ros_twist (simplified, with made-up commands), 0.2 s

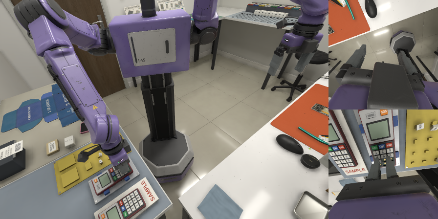R 518 -165 41, 2 -1 -100, -87 -49 -2, 19. L 343 473 258, 1 0 -100, 0 -100 0, 94. Base. Camera 807 -6 559, -74 3 -67, 11 99 -7

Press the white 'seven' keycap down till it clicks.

right_twist: {linear: {x: 0.000, y: 0.000, z: 0.000}, angular: {x: 0.00, y: 0.00, z: 0.00}}
right_gripper: {position: 0.020}
left_twist: {linear: {x: 0.028, y: -0.006, z: 0.004}, angular: {x: 0.01, y: 0.03, z: 0.00}}
left_gripper: {position: 0.094}
cmd_vel: {linear: {x: 0.000, y: 0.000}, angular: {z: 0.00}}
